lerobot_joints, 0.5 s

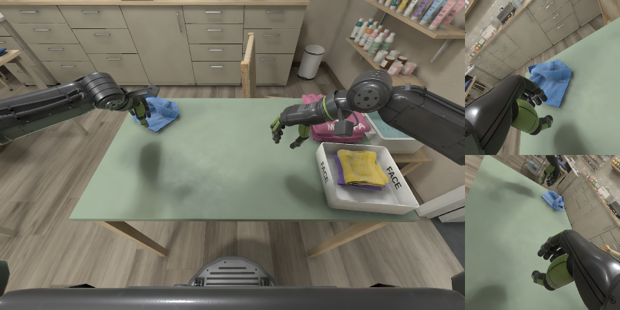R joints 76 60 -70 115 92 -60 -8, 445 -155 141, 2 5 -100, 49 87 5, 30, tips 15 24 124, 21 69 125, 4 70 125, -12 70 122, -28 72 110. L joints 93 57 -99 99 53 -61 66, 584 305 106, 8 1 -100, -97 -21 -8, 29, tips 15 -25 124, 21 -69 125, 4 -69 125, -12 -70 122, -27 -72 109. Torso joints 361. Base. Head 0 52. Camera 98 0 522, 62 0 -79, 0 -100 0
{"right_j1.pos": 75.6, "right_j2.pos": 59.6, "right_j3.pos": -69.9, "right_j4.pos": 114.7, "right_j5.pos": 92.1, "right_j6.pos": -60.1, "right_j7.pos": -8.2, "right_grip.pos": 32, "right_thumb_x.pos": 15.1, "right_thumb_y.pos": 24.0, "right_thumb_z.pos": 124.2, "right_index_x.pos": 21.0, "right_index_y.pos": 69.0, "right_index_z.pos": 125.3, "right_middle_x.pos": 4.4, "right_middle_y.pos": 70.0, "right_middle_z.pos": 125.2, "right_ring_x.pos": -12.4, "right_ring_y.pos": 70.2, "right_ring_z.pos": 121.7, "right_little_x.pos": -28.0, "right_little_y.pos": 72.1, "right_little_z.pos": 109.5, "left_j1.pos": 93.2, "left_j2.pos": 56.7, "left_j3.pos": -99.1, "left_j4.pos": 98.5, "left_j5.pos": 53.1, "left_j6.pos": -61.4, "left_j7.pos": 66.2, "left_grip.pos": 30, "left_thumb_x.pos": 14.8, "left_thumb_y.pos": -24.8, "left_thumb_z.pos": 124.3, "left_index_x.pos": 21.0, "left_index_y.pos": -68.9, "left_index_z.pos": 125.3, "left_middle_x.pos": 4.2, "left_middle_y.pos": -68.8, "left_middle_z.pos": 125.4, "left_ring_x.pos": -12.4, "left_ring_y.pos": -69.6, "left_ring_z.pos": 121.9, "left_little_x.pos": -27.4, "left_little_y.pos": -71.6, "left_little_z.pos": 109.4, "t1.pos": 360.7, "forward.pos": 0.0, "left.pos": 0.0, "turn_left.pos": 0.0, "pan.pos": -0.1, "tilt.pos": 51.9}

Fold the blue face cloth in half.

{"right_j1.pos": 76.1, "right_j2.pos": 51.0, "right_j3.pos": -72.1, "right_j4.pos": 115.0, "right_j5.pos": 81.2, "right_j6.pos": -59.3, "right_j7.pos": 5.8, "right_grip.pos": 31, "right_thumb_x.pos": 14.9, "right_thumb_y.pos": 23.4, "right_thumb_z.pos": 124.2, "right_index_x.pos": 21.0, "right_index_y.pos": 68.6, "right_index_z.pos": 125.5, "right_middle_x.pos": 4.4, "right_middle_y.pos": 69.0, "right_middle_z.pos": 125.2, "right_ring_x.pos": -12.4, "right_ring_y.pos": 70.8, "right_ring_z.pos": 121.3, "right_little_x.pos": -27.8, "right_little_y.pos": 72.7, "right_little_z.pos": 109.5, "left_j1.pos": 90.8, "left_j2.pos": 47.8, "left_j3.pos": -98.7, "left_j4.pos": 90.4, "left_j5.pos": 48.7, "left_j6.pos": -73.4, "left_j7.pos": 83.4, "left_grip.pos": 29, "left_thumb_x.pos": 14.7, "left_thumb_y.pos": -25.4, "left_thumb_z.pos": 124.3, "left_index_x.pos": 21.0, "left_index_y.pos": -69.3, "left_index_z.pos": 125.3, "left_middle_x.pos": 4.2, "left_middle_y.pos": -69.2, "left_middle_z.pos": 125.4, "left_ring_x.pos": -12.4, "left_ring_y.pos": -68.6, "left_ring_z.pos": 122.0, "left_little_x.pos": -27.3, "left_little_y.pos": -71.4, "left_little_z.pos": 109.4, "t1.pos": 361.1, "forward.pos": 0.0, "left.pos": 0.0, "turn_left.pos": 0.0, "pan.pos": -0.1, "tilt.pos": 51.9}
